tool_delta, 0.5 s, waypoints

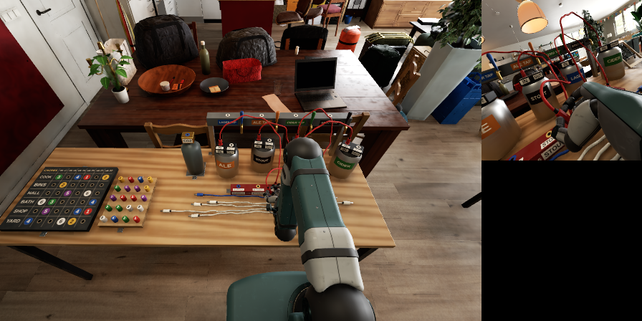R 124 839 548, -58 42 70, 73 -10 67, 1, tips 17 35 105, 19 59 107, 6 45 62. Base. Camera 949, 0 76 65, 100 0 0

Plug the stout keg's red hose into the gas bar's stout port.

R517514592505533511499t504521486i505478485m500500500 B500500501
